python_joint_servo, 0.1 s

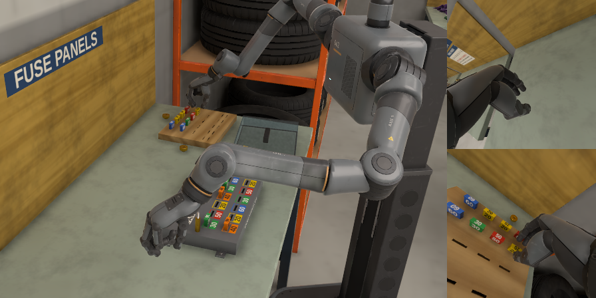R joints 49 103 -105 99 7 -16 117, 460 -571 68, 1 0 -100, 88 -48 0, 23, tips 17 27 123, 25 66 125, 6 67 125, -13 40 66. L joints 28 56 -22 85 43 -63 29, 667 437 168, -1 1 -100, -98 -17 1, 30, tips 17 -24 124, 26 -70 125, 6 -70 124, -13 -40 67. Torso joints 754. Base. Camera 740 1327 872, -18 -87 -46, -98 18 5
right.servo_j([0.858, 1.793, -1.835, 1.732, 0.117, -0.275, 2.051])
right.gripper.move(0.023)
right.move_thumb(0.017, 0.027, 0.123)
right.move_index(0.025, 0.066, 0.125)
right.move_middle(0.006, 0.067, 0.125)
right.move_ring(-0.013, 0.040, 0.066)
left.servo_j([0.494, 0.970, -0.378, 1.476, 0.752, -1.105, 0.503])
left.gripper.move(0.030)
left.move_thumb(0.017, -0.024, 0.124)
left.move_index(0.026, -0.070, 0.125)
left.move_middle(0.006, -0.070, 0.124)
left.move_ring(-0.013, -0.040, 0.067)
torso.move(0.754)
base.move(0.000, 0.000, 0.000)

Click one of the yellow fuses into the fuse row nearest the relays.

right.servo_j([0.817, 1.754, -1.812, 1.694, 0.062, -0.281, 2.107])
right.gripper.move(0.020)
right.move_thumb(0.017, 0.029, 0.123)
right.move_index(0.025, 0.064, 0.125)
right.move_middle(0.006, 0.064, 0.125)
left.gripper.move(0.031)
left.move_thumb(0.017, -0.023, 0.124)
left.move_index(0.025, -0.071, 0.125)
